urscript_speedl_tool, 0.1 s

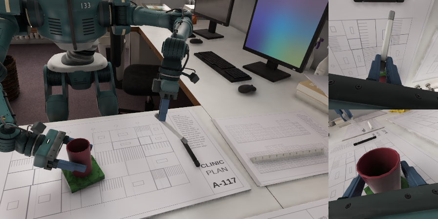R -190 517 495, 95 32 5, 5 -1 -100, 75. L 29 434 608, -10 95 -28, 10 -27 -96, 13. Camera 597, 5 56 83, 100 -8 0

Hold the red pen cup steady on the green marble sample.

speedl(in_tool([0.000, 0.000, 0.000, 0.00, 0.00, 0.00]), a=5) # right
rq_move(125) # right
speedl(in_tool([-0.151, 0.020, -0.051, -0.04, -0.41, -0.56]), a=5) # left
rq_move(254) # left
